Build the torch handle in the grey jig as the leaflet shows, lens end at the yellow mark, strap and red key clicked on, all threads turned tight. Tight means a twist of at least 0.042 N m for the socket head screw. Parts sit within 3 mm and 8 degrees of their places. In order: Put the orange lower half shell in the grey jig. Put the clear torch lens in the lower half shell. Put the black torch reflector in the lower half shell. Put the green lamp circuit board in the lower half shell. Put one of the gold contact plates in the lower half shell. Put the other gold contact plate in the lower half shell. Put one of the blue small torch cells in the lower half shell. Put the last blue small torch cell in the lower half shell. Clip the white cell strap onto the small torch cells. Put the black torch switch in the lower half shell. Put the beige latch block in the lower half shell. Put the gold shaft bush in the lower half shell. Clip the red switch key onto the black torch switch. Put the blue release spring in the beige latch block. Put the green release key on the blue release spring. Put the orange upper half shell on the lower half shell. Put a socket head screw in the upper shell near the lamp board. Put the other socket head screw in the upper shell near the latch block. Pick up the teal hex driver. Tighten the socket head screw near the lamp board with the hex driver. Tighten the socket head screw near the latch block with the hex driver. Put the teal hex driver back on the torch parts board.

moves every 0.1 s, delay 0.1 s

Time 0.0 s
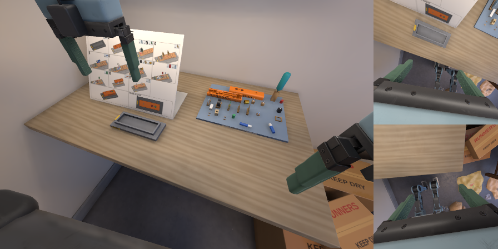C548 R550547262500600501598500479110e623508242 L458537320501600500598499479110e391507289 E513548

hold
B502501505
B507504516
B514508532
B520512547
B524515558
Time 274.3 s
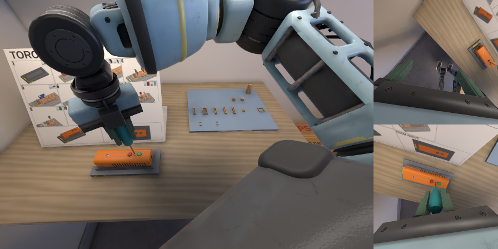C548 R462568301500600501590500543025e534511325 L395537253500600501582499557110e379510183 E466548

R500500500500549501500
R499500501500537500500e502491497
R499500501500524500500
R500500500500518500500
R500500500500517501500
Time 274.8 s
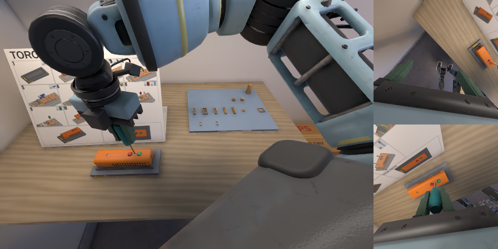C548 R462568301500600501597500474025e535507324 L395537253500600501582499557110e379510183 E466548

R500500500500517501500
R500500500500519500500
R500500500500531500500e500491496
R500500500500538500500
R500500500500510500500
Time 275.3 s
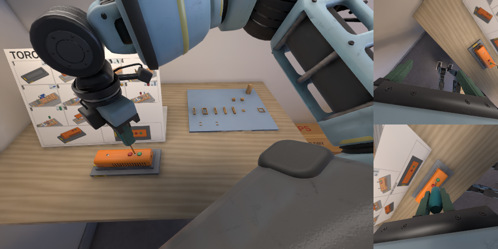C548 R462569301499600501575501433025e535505323 L395537253500600501582499557110e379511183 E466548

R500499500500477500500
R500499500500470500500
R500498500500478500500e500502501
R500496500500482500500
R499495500500481500500
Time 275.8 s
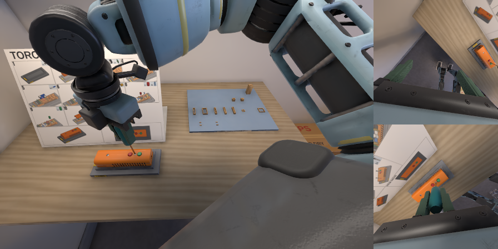C548 R462568301499600501591501459025e535506323 L395537253500600501582499557110e379511183 E466548

R500497500500469500500
R500499500500456500500e501509504
R500501500500450500500
R500500500500449500500e500510504
R500500500500448500500
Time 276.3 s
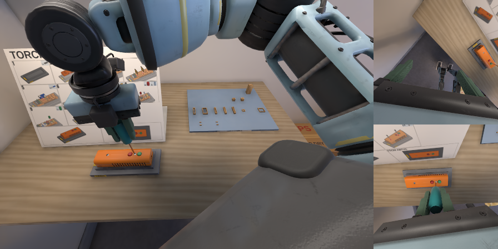C548 R462567301499600500595501531025e535510325 L395537253500600501582499557110e379510183 E466548

R500500500500449500500e499509503
R500501500500448500500
R500500499501449500500e499507502
R501500500501449500500
R500500500500448500500
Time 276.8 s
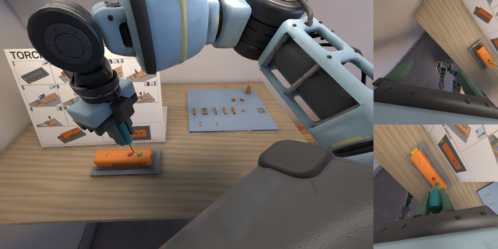C548 R462567301499600501527500596025e534515327 L395537253500600501582499557110e379511183 E466548

R500501500500448500500e499508502
R500500500500449500500
R500500500500449500500
R500500500501448500500e498507501
R500500500501449500500
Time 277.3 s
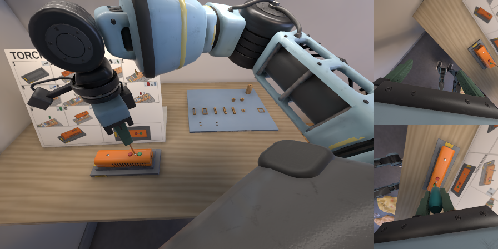C548 R462568301500600500435500576025e533520328 L395537253500600501582499557110e379511183 E466548

R500500500501448500500e497505500
R500501500500448500500
R500500500500448500500e500505501
R500500500500449500500
R500500500501448500500
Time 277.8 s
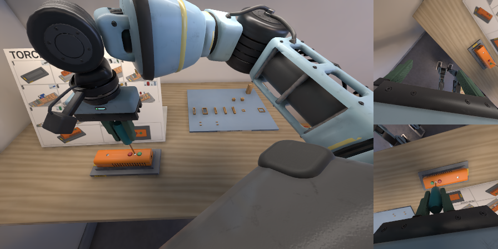C548 R462567301500600501401500487025e533523328 L395537253500600501582499557110e379510183 E466548

R500500500501448500500e498504500
R500500500500448500500
R500500500500449500500
R500500500500449500500e498505500
R500500500500449500500
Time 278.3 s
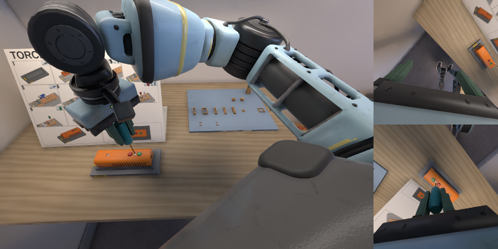C548 R462568301500600501457501410025e532527329 L395537253500600501582499557110e379511183 E466548

R500500500501452500500
R500500500501470500500e499502500
R499500500500490500500
hold
R500500500
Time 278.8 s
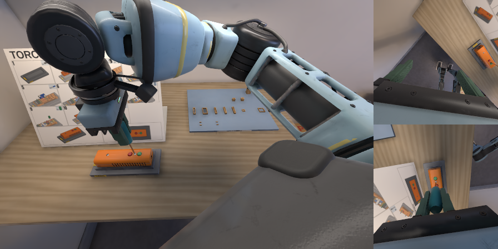C548 R462567301499600502512502401025e532528329 L395537253500600501582499557110e379510183 E466548

R501500500500500500500
hold
R500500500
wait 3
R500501500
R500503500
R500504500500499500500
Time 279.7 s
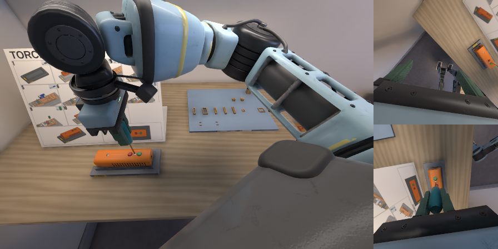C548 R462567301499600502512502401025e532529329 L395537253500600501582499557110e379510183 E466548

R500503500
hold
hold
R500500501500512500500
R500500501499525500500
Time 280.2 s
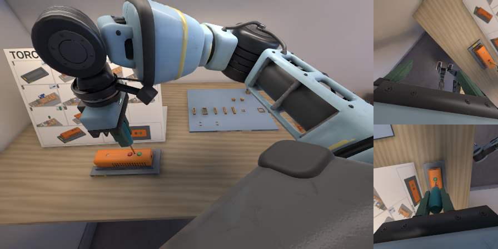C548 R462569301499600502513502401025e532529329 L395537253500600501582499557110e379510183 E466548

R500500500499538500500e502494500
R500500500500548500500
R500500500500551500500
R500500500500552500500e500494499
R500500500500552500500
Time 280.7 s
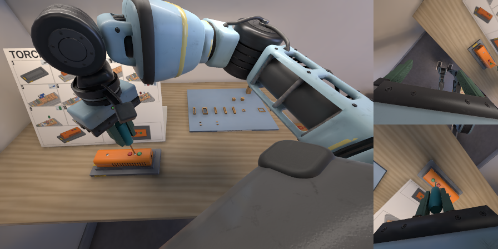C548 R462568301500600501442500419025e532527329 L395537253500600501582499557110e379510183 E466548

R500500500500552500500
R500500500500552500500e502494500
R500500499500553500500
R500500499500553500500e502492499
R500500499499552500500
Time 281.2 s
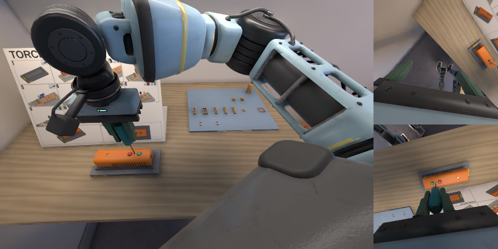C548 R462568301500600501400500506025e533524328 L395537253500600501582499557110e379510183 E466548

R500500500499553500500
R500500500499552500500e502493499
R500500500500553500500
R499500499500553500500
R499500500500553500500e500492498
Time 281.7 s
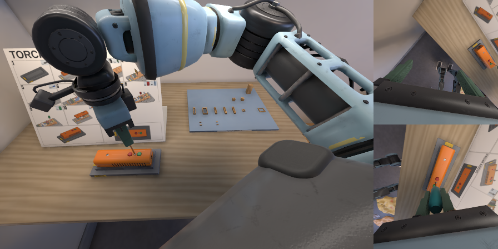C548 R462568301499600501451499587025e534520328 L395537253500600501582499557110e379510183 E466548

R499500500499552500500
R500500500499553501500e502490498
R500500500500547501500
R499500500500512501500
R499499500500477500500
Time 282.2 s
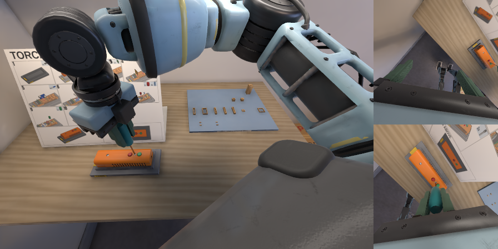C548 R462569301499600501545500590025e534516327 L395537253500600501582499557110e379511183 E466548

R499498500500470500500
R500497500500477501500
R500496500500482501500e501499500
R500497500500482500500e499498499
R500498500500470500500
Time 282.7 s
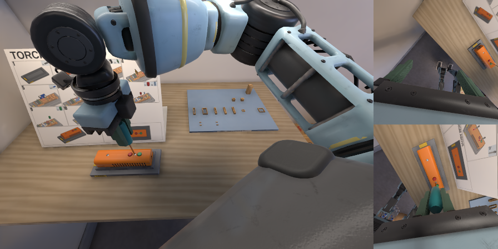C548 R462568301499600500505500600025e534518327 L395537253500600501582499557110e379510183 E466548

R500499500500455500500
R500500500501449500500e498506501
R500501500501448500500
R500500500500448500500
R500501500500448499500e500505501
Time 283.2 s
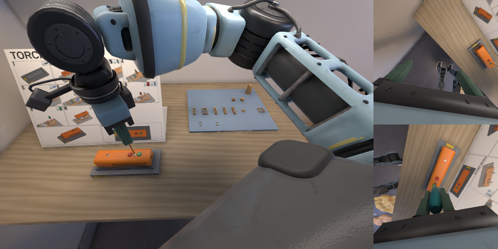C548 R462567301499600501432499573025e533521328 L395537253500600501582499557110e379511183 E466548

R500501500501448500500
R500500500501448500500
R500500500500448500500
R500500500500451500500e501503501
R500500501500470500500
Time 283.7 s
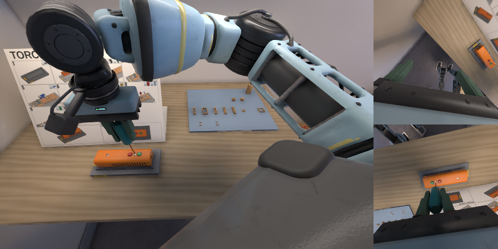C548 R462567301500600501402500482025e532525328 L395537253500600501582499557110e379510183 E466548

R500500500500489500500
hold
R500500500
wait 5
R500501500
R500503500
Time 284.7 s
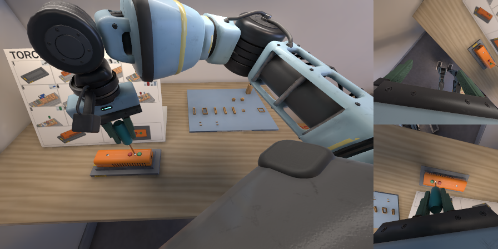C548 R462568301500600501410500456025e532525328 L395537253500600501582499557110e379510183 E466548

R501505500
hold
R500501500
hold
hold
R500500500500511500500
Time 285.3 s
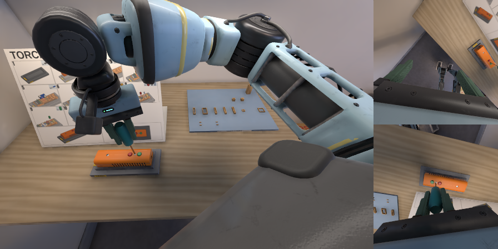C548 R462569301500600501410500456025e532526329 L395537253500600501582499557110e379510183 E466548

R500500500500525500500
R500500500500538500500
R500500500500548500500e501492500
R500500500500553500500
R500500500500551500500
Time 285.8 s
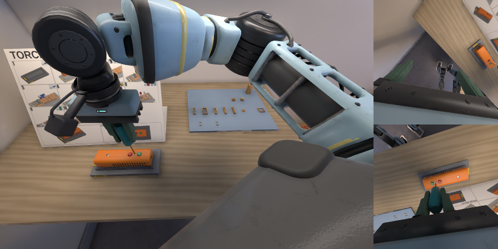C548 R462569301500600501400500510025e533524328 L395537253500600501582499557110e379510183 E466548

R500501500500543500500
R500502500500533500500e500496499
R500503500500529500500
R500504500500528500500
R500505500499527500500
